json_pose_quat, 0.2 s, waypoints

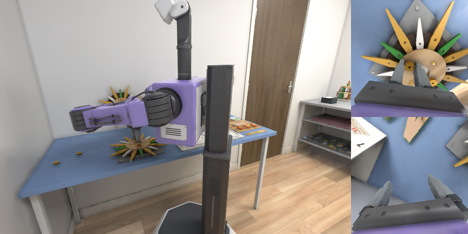R 400 -320 77, 0 0 -100, 4 100 0, 94. L 373 -53 46, 0 0 -100, -95 32 0, 29. Base. Camera -176 722 455, 34 -89 -29, -94 -35 -2
{"right": {"position": [0.400, -0.320, 0.077], "rotation": [0.001, 0.019, 1.000, 0.001], "gripper": 0.094}, "left": {"position": [0.373, -0.053, 0.046], "rotation": [0.000, 0.583, -0.812, -0.001], "gripper": 0.029}, "base": [0.000, 0.000, 0.000]}

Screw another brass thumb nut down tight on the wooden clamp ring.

{"right": {"position": [0.400, -0.319, 0.077]}, "left": {"position": [0.373, -0.052, 0.046], "rotation": [0.000, 0.590, -0.807, -0.001], "gripper": 0.038}}
